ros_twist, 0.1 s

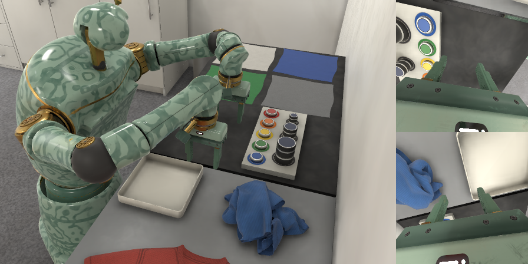R 571 -104 897, 0 -1 -100, -100 0 0, 65. L 569 108 901, 0 0 -100, -100 -1 0, 64. Base. Camera 840 -784 1553, -30 73 -61, 92 38 0

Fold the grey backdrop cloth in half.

right_twist: {linear: {x: 0.000, y: 0.000, z: 0.000}, angular: {x: 0.00, y: 0.00, z: 0.00}}
right_gripper: {position: 0.065}
left_twist: {linear: {x: 0.000, y: 0.000, z: 0.000}, angular: {x: 0.00, y: 0.00, z: 0.00}}
left_gripper: {position: 0.064}
cmd_vel: {linear: {x: -0.003, y: 0.086}, angular: {z: 0.17}}
